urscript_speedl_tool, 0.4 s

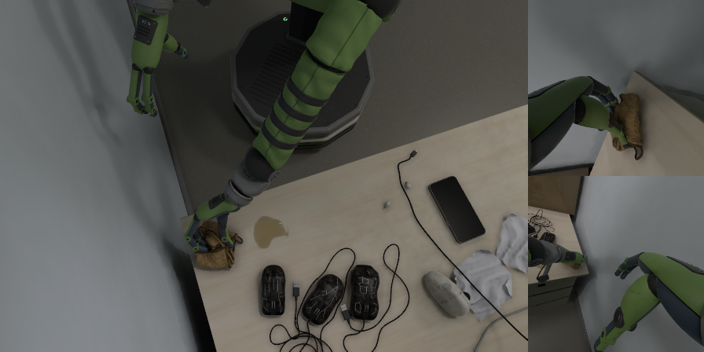R -192 658 404, 0 100 0, -44 0 -90, 118, tips 15 -28 141, 23 110 144, 6 110 144. L -114 917 122, 0 78 -62, 99 9 12, 48, tips 15 -9 146, 23 -73 144, 6 -72 143. Camera 945, 0 95 30, 100 0 0

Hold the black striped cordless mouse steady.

speedl(in_tool([0.052, 0.063, 0.059, 0.10, 0.58, 0.19]), a=5) # right
rq_move(48) # right
set_thumb([0.000, 0.033, 0.011]) # right
set_index([0.000, -0.040, 0.000]) # right
set_middle([0.000, -0.039, 0.000]) # right
speedl(in_tool([-0.010, -0.001, -0.017, 0.00, 0.00, 0.00]), a=5) # left
rq_move(87) # left
set_thumb([0.000, 0.036, -0.006]) # left
set_index([0.000, -0.037, 0.000]) # left
set_middle([0.000, -0.038, 0.000]) # left
